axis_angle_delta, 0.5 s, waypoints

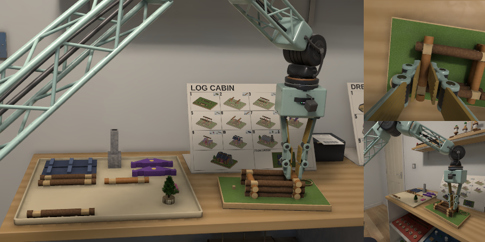R 502 -814 901, -1 0 -100, 15 99 0, 17. Base. Camera -664 -278 1355, 95 -17 -25, -17 -98 3

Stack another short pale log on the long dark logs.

position: 0.0 0.1 -0.1; rotation: 0.33 0.93 -0.15 0.2; gripper: 3.2
base: 0.0 0.0 0.0
